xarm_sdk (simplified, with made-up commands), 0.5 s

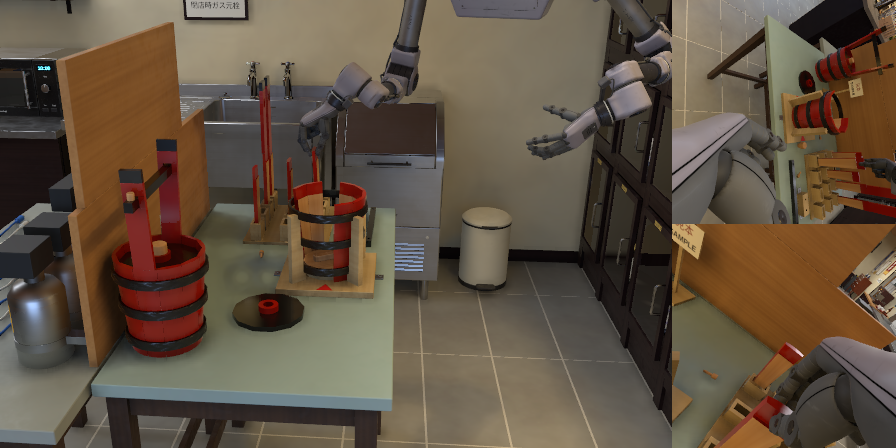R 365 -419 261, 1 0 -100, 31 -95 0, 3, tips 14 39 124, 21 57 125, 5 57 124, -12 42 56, -28 40 51. L 278 163 363, -30 -95 -8, -72 17 67, 96, tips 15 12 123, 26 -105 124, 5 -106 125, -16 -106 122, -40 -102 103. Base. Camera 2117 345 795, -86 -35 -37, -37 93 0
right.set_servo_cartesian([364.9, -419.4, 260.7, 179.8, -0.2, 18.3])
right.set_gripper_position(27)
right.move_thumb(14.5, 38.8, 123.6)
right.move_index(21.3, 57.1, 125.1)
right.move_middle(5.0, 56.6, 124.4)
right.move_ring(-11.7, 42.4, 55.8)
right.move_little(-27.7, 39.8, 51.3)
left.set_servo_cartesian([278.2, 162.9, 363.2, 97.1, -47.5, -22.5])
left.set_gripper_position(850)
left.move_thumb(15.1, 12.0, 123.1)
left.move_index(25.9, -105.5, 124.4)
left.move_middle(5.0, -106.2, 125.3)
left.move_ring(-16.1, -106.3, 121.7)
left.move_little(-39.7, -102.1, 103.2)
base.move(0.0, 0.0, 0.0)

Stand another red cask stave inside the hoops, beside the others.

right.set_servo_cartesian([404.0, -416.8, 362.7, 182.4, 0.0, 17.9])
right.set_gripper_position(0)
right.move_thumb(20.8, 74.8, 103.1)
right.move_index(19.3, 37.5, 116.1)
right.move_middle(5.0, 40.0, 115.1)
right.move_ring(-11.7, 42.8, 55.3)
right.move_little(-27.5, 40.2, 50.9)
left.move_thumb(15.0, 12.0, 123.1)
left.move_index(25.9, -105.4, 124.4)
base.move(0.1, 0.1, 0.0)
